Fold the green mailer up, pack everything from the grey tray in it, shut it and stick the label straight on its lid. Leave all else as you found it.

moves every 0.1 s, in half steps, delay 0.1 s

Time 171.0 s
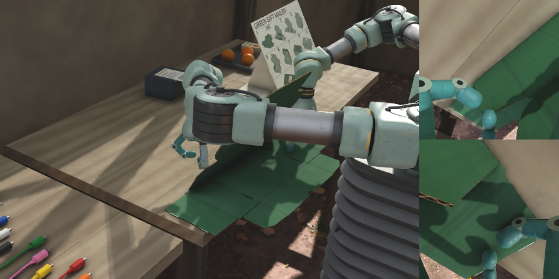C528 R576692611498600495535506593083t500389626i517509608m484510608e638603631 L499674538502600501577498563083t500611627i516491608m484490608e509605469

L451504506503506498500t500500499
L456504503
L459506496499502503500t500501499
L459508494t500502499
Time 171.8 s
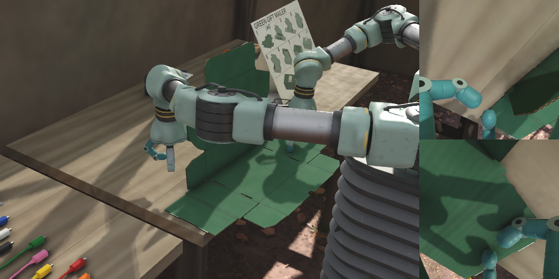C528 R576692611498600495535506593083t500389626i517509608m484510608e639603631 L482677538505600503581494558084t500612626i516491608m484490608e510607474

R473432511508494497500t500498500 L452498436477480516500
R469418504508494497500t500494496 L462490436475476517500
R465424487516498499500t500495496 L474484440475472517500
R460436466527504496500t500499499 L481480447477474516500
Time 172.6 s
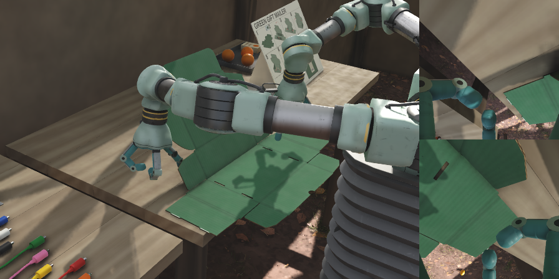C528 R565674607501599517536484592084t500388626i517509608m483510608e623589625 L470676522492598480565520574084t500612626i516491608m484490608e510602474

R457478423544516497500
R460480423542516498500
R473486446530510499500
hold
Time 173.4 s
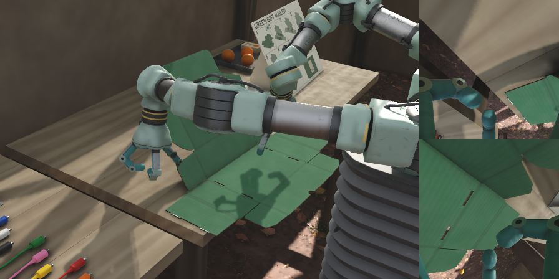C528 R555670591508588548546454576084t500389626i517509608m483510608e595582605 L470676522492597479564521573084t500612626i516491608m484490608e510602474

hold
R503498501
L502500499
hold
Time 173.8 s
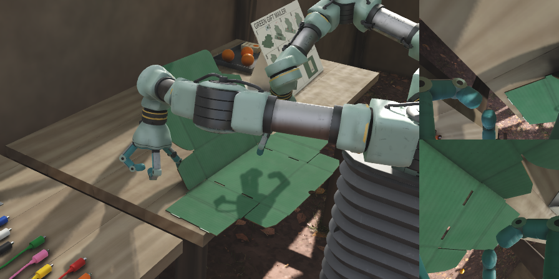C528 R555670591508588548546455576084t500389626i517509608m483510608e595582605 L470676522492597479564521573084t500612626i516491608m484490608e510602474

hold
hold
R504516502 L503496498
R508532504500498500500
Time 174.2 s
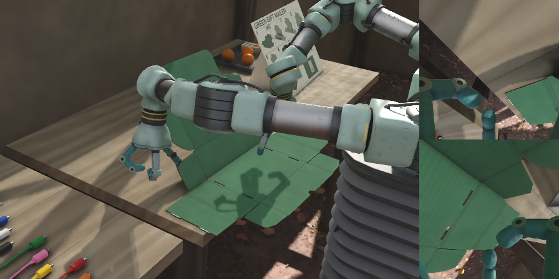C528 R555670591508588548546455576084t500389626i517509608m483510608e595582605 L470676522492597479564521573084t500612626i516491608m484490608e510602474

R509542506
R506538506 L503498498
R506534506 L503508493501500494500
R506530506 L505514487500500490500
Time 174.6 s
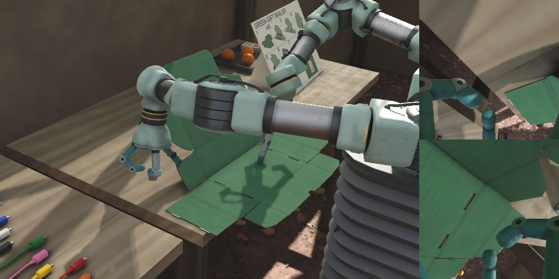C528 R556677592507588548546455577084t500388626i517509608m483510608e595586606 L470676522492597479564521573084t500612626i516491608m484490608e510602474

R506526506 L522500468502496489500
L542480452503490493500t500499500e486490430
Rt500500501 L566472441507480500500e481484397
R504516499 L582478439509472506500t500498500e486494386
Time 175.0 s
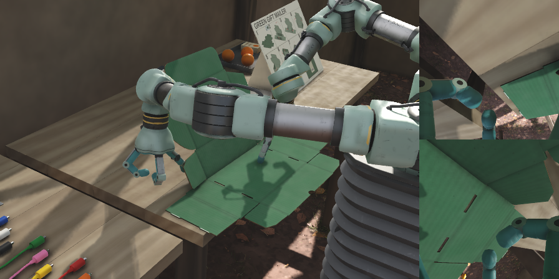C528 R557679593504590543547460579084t500388626i517509608m483510608e597589609 L474676516497598480563517576084t500611627i516491608m484490608e509602469

Rt500501502 L596488442510464508500t500499500
Rt500502502 L602496450512460507500t500501499
Rt500504503 L596504464512458504500t500504498
Rt500505503 L587510479513458501500t500504498
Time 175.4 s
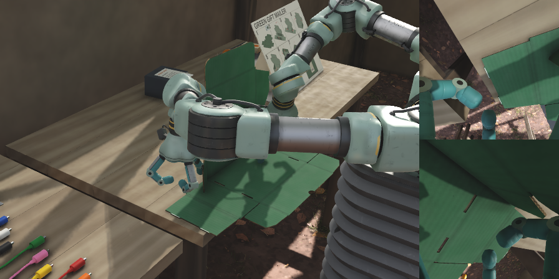C528 R557679593504590543547460579084t500388626i517510608m483510608e598589609 L491674507496599486544514589083t500610627i516491608m484490608e507602449

Rt500505503 L581512491513458498500t500504498
Rt500506503 L578514498513458498500t500503498
Rt500506503 L576512502511458498500
Rt500505503 L575508507506456498500t500499500
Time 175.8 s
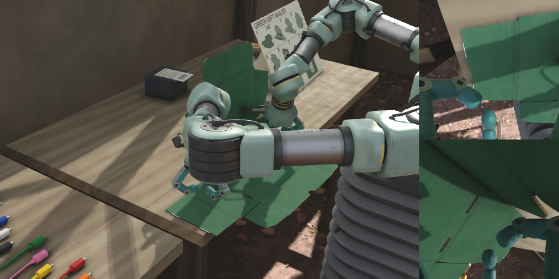C528 R556679592504590543547461579083t500391627i517509608m483510608e598589609 L505677505498600493519507598086t500614625i516491608m484490608e508607440

Rt500503503 L573502516499456498500t500497501
Rt500501503 L571498522492458498500t500497502
L568496529487458499500t500496502
Rt500502503 L565494531487458499500t500497501
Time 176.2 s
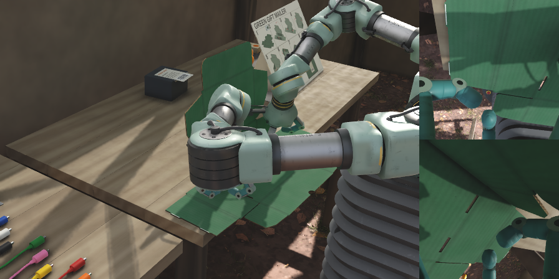C528 R556679592504590543547461579083t500389627i517509608m483510608e598589609 L517677508501600493493508599084t500611627i516491608m484490608e508611442

Rt500501502 L560496535488458496500
L555498535491458494500t500502499
Rt500502503 L550502538493456490500t500505498
Rt500503502 L546502543495456489500
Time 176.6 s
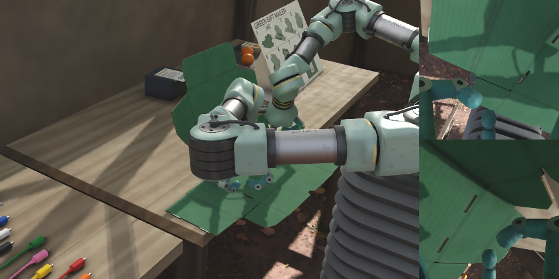C528 R557679593504590543547461579084t500388627i517509608m483510608e598589609 L528677514506599487468515594082t500609627i516491608m484490608e508613452

Rt500502500 L543502546497456488500t500505497
Rt500500499 L541502547497458488500
Rt500502500 L536504550500458486500t500501499
Rt500504501 L529508553504460485500t500497501
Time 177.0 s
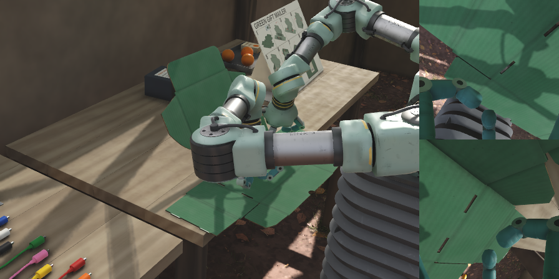C528 R557679593504590543547461579084t500388626i517509608m483510608e598589609 L535678522516598487445520582086t500615624i516491608m484490608e509619460

L523510555508460483500
Rt500501501 L517510554509462484500t500496502
Rt500497499 L511506538507472488500t500497501
Rt500496498 L507502517504488495500t500499500
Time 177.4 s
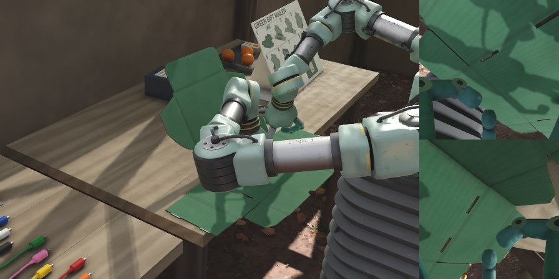C528 R556679592504590543547461579083t500391627i517509608m483510608e598589609 L539679531528596497429523567083t500610627i516491608m484490608e511626464

Rt500496498 L499498481499510503500t500501500
L492496452496528508500t500504499
L482494435493536512500
Rt500500501 L477494434493540512500t500504498
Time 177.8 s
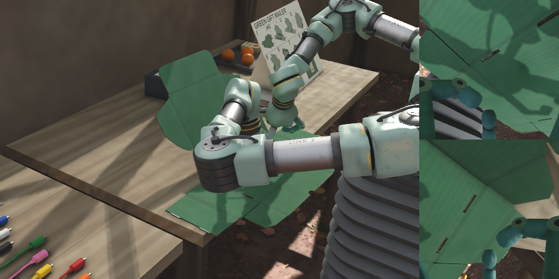C528 R557679593504590543547460579085t500386625i517509608m483510608e598589609 L539679528526596494433522571084t500612627i516491608m484490608e511627463

Rt500502502 L468492439498540511500t500503498e490468468
Rt500505503 L463492445500542510500t500500499
Rt500506504 L459494450500542510500
Rt500507504 L456494453500542510500t500498501
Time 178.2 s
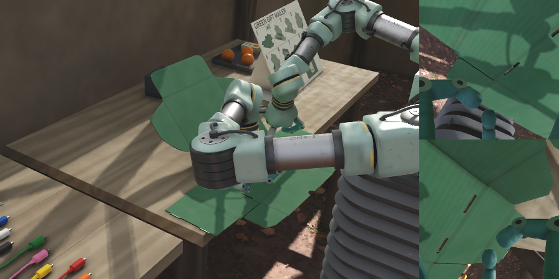C528 R556679593504590543547460579085t500387625i517509608m483510608e598589609 L533678517517598488451519585085t500614625i516491608m484490608e509621457

Rt500507505 L453494459500542510500
Rt500507505 L451494463501542512500
Rt500506504 L447494468501542512500t500499500
Rt500505504 L444494470502540511500
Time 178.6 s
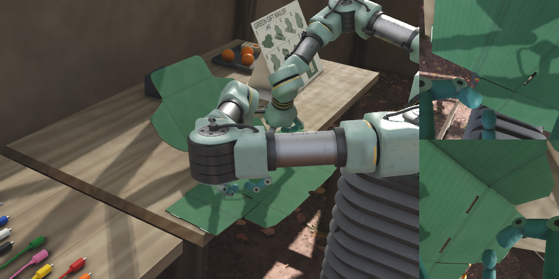C528 R556679592504590543547461579083t500389626i517509608m483510608e597589609 L524678510507599485473517595084t500612626i516491608m484490608e508614451

Rt500503504 L442494474502540511500
Rt500502504 L445494477502538511500
L463496484501528509500
Rt500503504 L483498492501514504500
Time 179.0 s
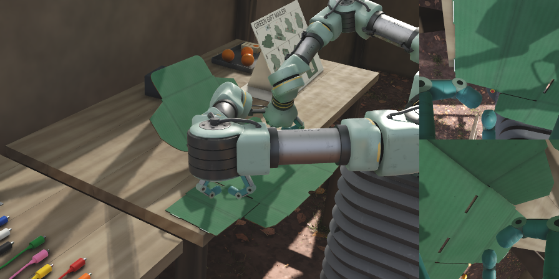C528 R556679592504590543547461579085t500387626i517509608m483510608e598589609 L514677505498599486496514599084t500611626i516491608m484490608e507609445

Rt500504504
Rt500505503 L500498500
Rt500502501
Rt500502500 L500498500
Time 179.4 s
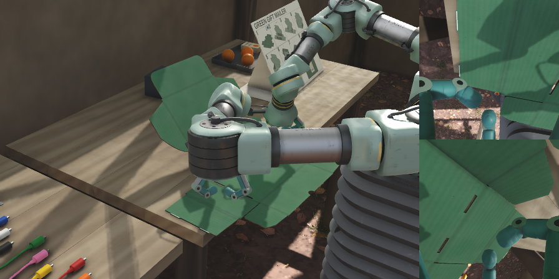C528 R556679593504590543547460579085t500387626i517509608m483510608e598589609 L513677505496599486499514599084t500611626i516491608m484490608e507608444

Rt500503501
Rt500504502
Rt500504502 L498500501
hold
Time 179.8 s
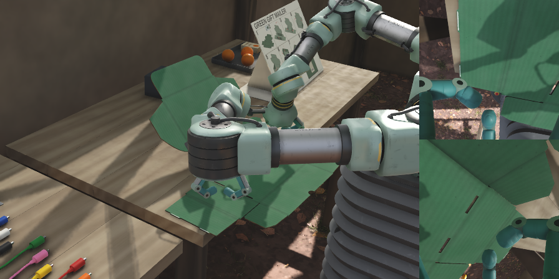C528 R556679592504590543547461579084t500389626i517509608m483510608e597589609 L513677505496599486499514599084t500611626i516491608m484490608e507608444

Rt500502501
Rt500500501
Rt500498500
Rt500499501
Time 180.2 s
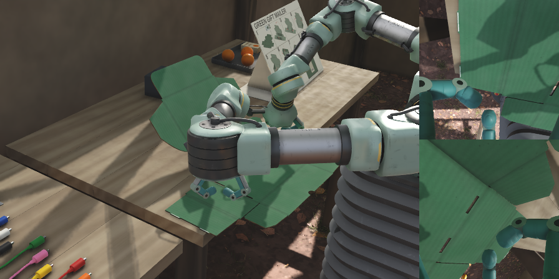C528 R556679592504590543547461579084t500389626i517509608m483510608e597589609 L512677505496599486499514599084t500611626i516491608m484490608e507608444

Rt500500501
Rt500502503
Rt500505504 L502498499
R503494498t500507505 L510492483499510506500
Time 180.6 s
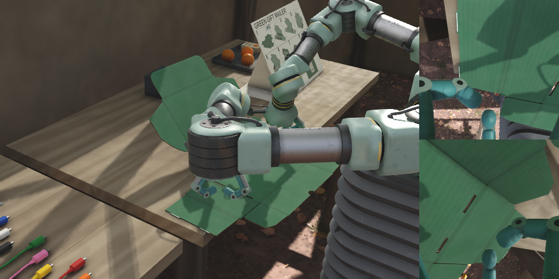C528 R557679593504590543547460579086t500386625i517509608m483510608e598589609 L513677505496599486499514599084t500611626i516491608m484490608e507608444

R503470498t500505504 L525486462496522512500
R516452509510504493500t500506504 L535480459493534519500
R529442521502508499500t500504502 L536476475491538523500
R554458541491516501500t500499499 L532474508490540524500
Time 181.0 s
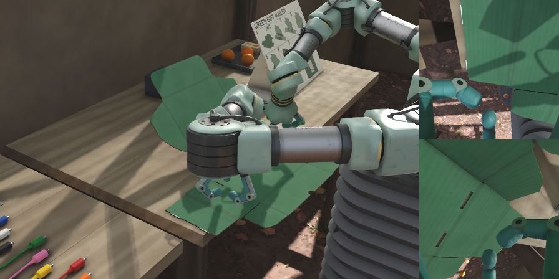C528 R557674593507589546547457577082t500392629i517509608m483510608e597586608 L516676500487598485511517598084t500611626i516491608m484490608e508605441

R572480560482524505500t500496497 L524476542490538524500
R580496576479526505500 L518478565490538524500
R577500585479526502500 L514480575490538524500
R566498591483518497500t500499499 L511480577490538524500
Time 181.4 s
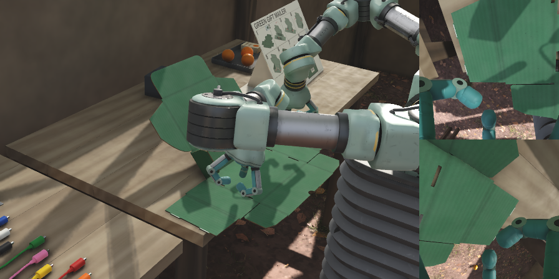C528 R569671604510593535558466574084t500389627i517509608m483510608e612583618 L519672507469594484531526592084t500611626i516491608m484490608e507599453

R552496595488512493500 L507482582490538524500
R537492601493504490500 L503484590488536525500
R523492605495500486500 L499486595486536526500
R497494603495496486500 L500488599485536525500
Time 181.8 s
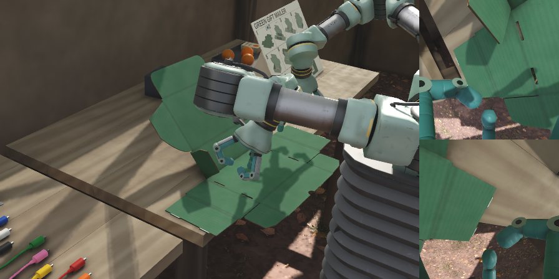C528 R578670621516595527561469572084t500388626i517509608m483510608e627584626 L519669522452587487546538580084t500611626i516491608m484490608e510593473

R468498599493492490500 L499490602485536525500e554468616
R438502588494490494500 L501496601485534525500
R420506578494490499500 L502502595487532523500
R413516554491490501500 L503518568491524518500
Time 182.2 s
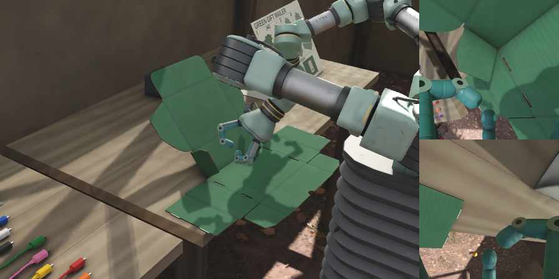C528 R572671638521595524556468576084t500388626i517509608m483510608e626585626 L518668540437577490555553565084t500611626i516491608m484490608e519587493

R413530525489492502500 L499536534
R426546487485494503500 L496546505
R440556458485496503500 L493544493
R477534452483498504500 L496534491
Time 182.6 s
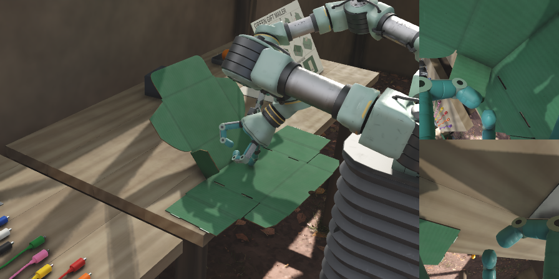C528 R557677641519597517553475581084t500388626i517509608m483510608e613593621 L518673547432573494556557559083t500611626i516491608m484490608e524590503

R520498465482500502500 Lt500502500
R554466469487506502500
R573456458493514504500
R583466437501526509500 Lt500503498
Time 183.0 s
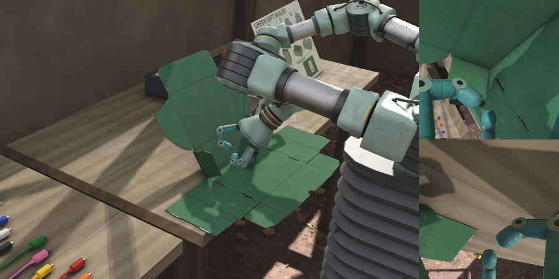C528 R560677634518598508555483582084t500388626i517509608m483510608e614595621 L517674546435576497559552562084t500611627i516491608m484490608e522592499

R587480422503536512500 Lt500503497
R579494413503542515500 Lt500501498
R566502412500544514500 L502520496t500500498
R549508416499544513500 Lt500498499
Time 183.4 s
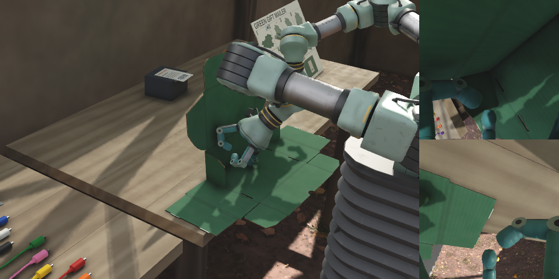C528 R574674621512599507572486568084t500389626i517509608m483510608e630590628 L517674547436576498559552562083t500611627i516491608m484490608e521593499

R537512419496544512500 Lt500498500
R527514422495544511500t500499499 Lt500501500
R521514421493544512500 Lt500504498
R512510422496544505500
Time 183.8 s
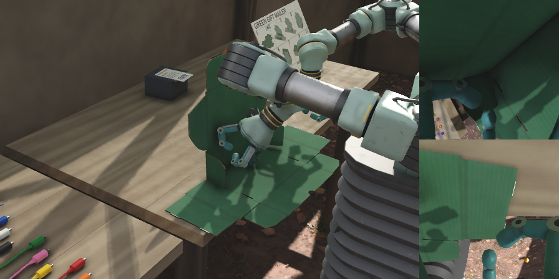C528 R581676607506600503588493546084t500388626i517509608m483510608e638593631 L518674547436576498559552562082t500609627i516491608m484490608e521593499

R504504425499544498500 Lt500505497
R496498426500544490500 Lt500505497
R491496426501544487500 Lt500505497
R485494428500546486500 Lt500505496
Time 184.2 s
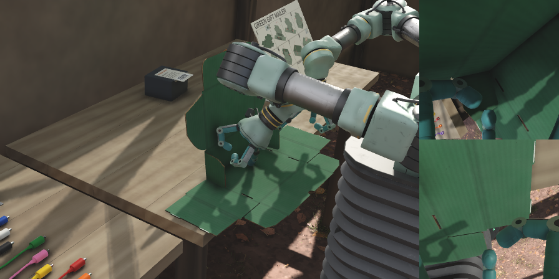C528 R582677594508600501598492521084t500388626i517509608m483510608e635597630 L517674547435576498559552562084t500611627i516491608m484490608e521593499

R483496432498546487500 Lt500504497
R476498436495546489500t500500501 Lt500502498
R474502440492544491500 Lt500500499
R469502444490544492500 Lt500499500
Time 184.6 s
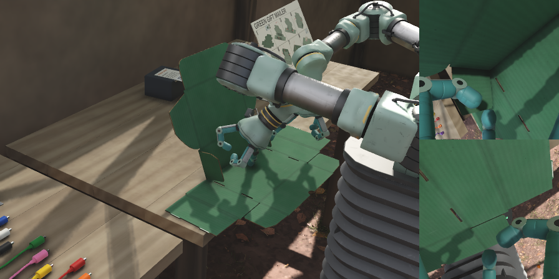C528 R579677582515599497599485493084t500388626i517509608m483510608e624599627 L517674546436576498559552562084t500612627i516491608m484490608e521593499

R465502444490544492500t500502501 Lt500498500
R460504448488544496500t500502500 Lt500498501
R457508451484544498500 Lt500499500
R453510459482542502500t500502500 Lt500502499
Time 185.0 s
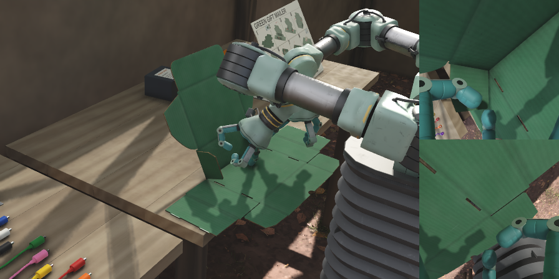C528 R573677572516598486593480468083t500390627i517509608m483510608e617604624 L518674547436576498559552562082t500609627i516491608m484490608e521593499

R449510464481542503500t500501500 Lt500504498
R460508474483532504500t500498499
R478504486t500495498 Lt500504498
R508500504500496500500t500495498 Lt500504497
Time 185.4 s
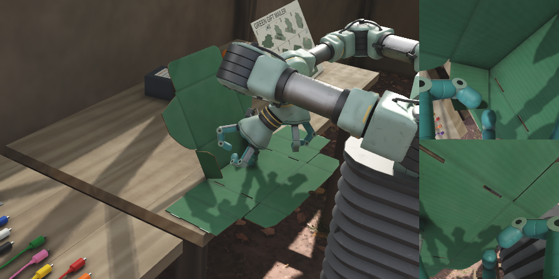C528 R565679566510596473584477450083t500390627i517509608m483510608e615612622 L517674547435576498559552562084t500611626i516491608m484490608e521593499

R537496519509478499500t500495497 Lt500504497
R553494532512466497500t500498498
R557494538513460498500t500501500 Lt500504497
R552494545512458499500t500503501 Lt500503498
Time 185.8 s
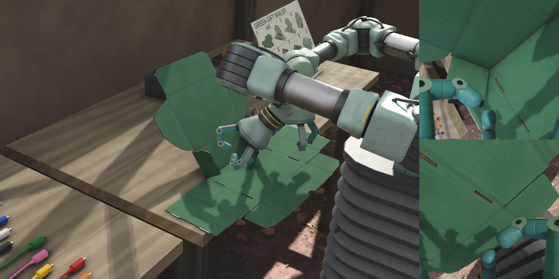C528 R571679569514597479589479460086t500385625i517509608m483510608e617610623 L517674546435576498559552562084t500612627i516491608m484490608e521593499

R545494549510458500500t500504502 Lt500501499
R538494552510458500500t500503501 Lt500499499
R534494554511458502500t500500499 Lt500498500
R528494556509458503500t500498499 Lt500497501
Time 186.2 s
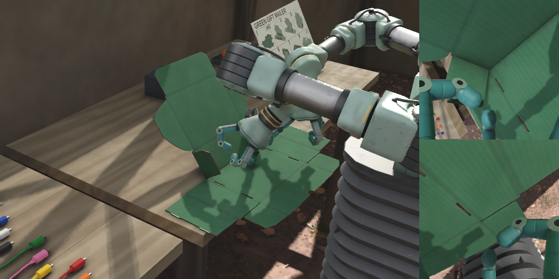C528 R578678578517598489597481482083t500390627i517509608m483510608e622604626 L517674547436576498559552562083t500611627i516491608m484490608e521593499

R525494558509460503500t500498499 Lt500499500
R519494560509460503500 Lt500502499
R514494560511460505500 Lt500504498
R510494561511458505500
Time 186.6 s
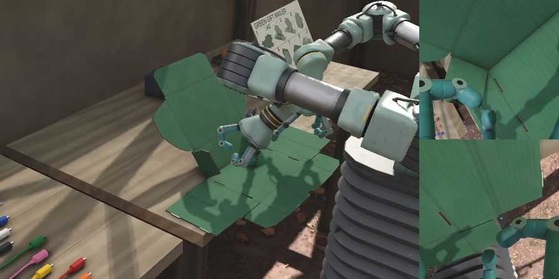C528 R583677589516599499599484505084t500389626i517509608m483510608e627599628 L518674547436576498559552562082t500609627i516491608m484490608e521593499

R508496562511458505500 Lt500504498
R506496549508468504500 Lt500504498
hold
R501498509 Lt500502499
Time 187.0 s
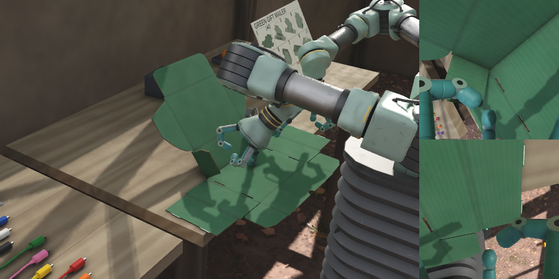C528 R584677599513599507595486527084t500389626i517509608m483510608e632595629 L517674546435576498559552562084t500612627i516491608m484490608e521593499

Lt500501499
Lt500499499
hold
Lt500498500
Lt500497501
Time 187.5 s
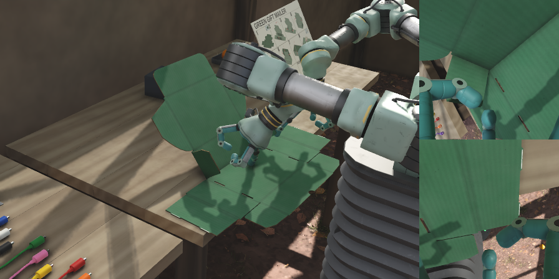C528 R584677600512599508595486528084t500389626i517509608m483510608e633595630 L517674547436576498559552562084t500611626i516491608m484490608e521593499

R497498499 Lt500499500
Lt500502499
Lt500504498
hold
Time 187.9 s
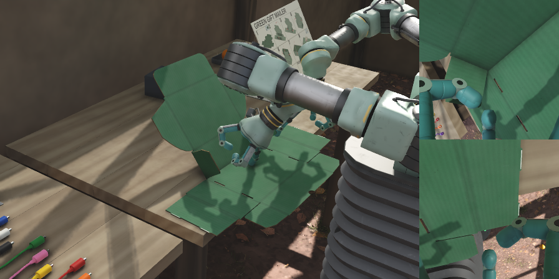C528 R584677600512599507595486527084t500389626i517509608m483510608e633595630 L518674547436576498559552562082t500609627i516491608m484490608e521593499

Lt500504498
Lt500504498
R507500500499496503500
R527504504493486512500e549502512
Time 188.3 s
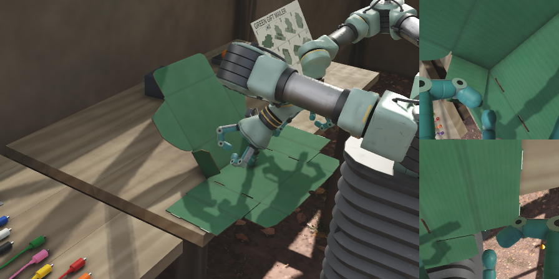C528 R583677600512599508595486528084t500389626i517509608m483510608e633595629 L517674547435576498559552562084t500612626i516491608m484490608e521593499

R546508507488476518500 Lt500502498
R559512508482470524500 Lt500499499
R561516505482468527500 Lt500498500
R557522495481470530500 Lt500497501
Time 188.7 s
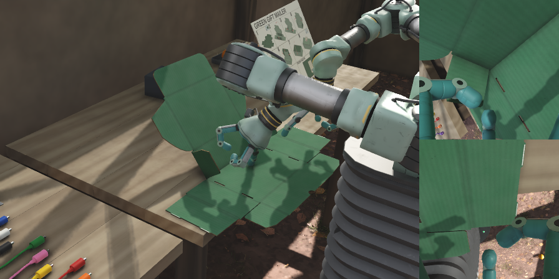C528 R589678600503600503592496539084t500389626i517509608m483510608e645596632 L517674546436576498559552562084t500612626i516491608m484490608e521593499

R552528484480474531500 Lt500498501
R549534472478478532500 Lt500501500
R547540463476480533500 Lt500503499
R546544454475480534500 Lt500504498
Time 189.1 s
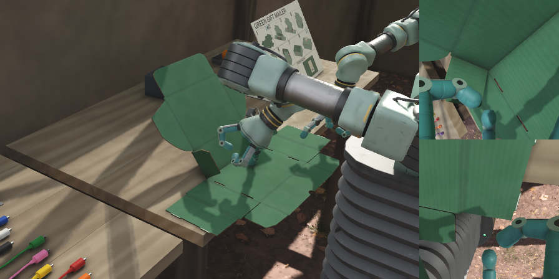C528 R598683598485598489583518553084t500389626i517509608m483510608e667603633 L518674547435576498559552562082t500609627i516491608m484490608e521593499

R543548449474482532500
R541548446474482532500 Lt500503498
R537548441472484533500
R534552436473484535500 Lt500502499
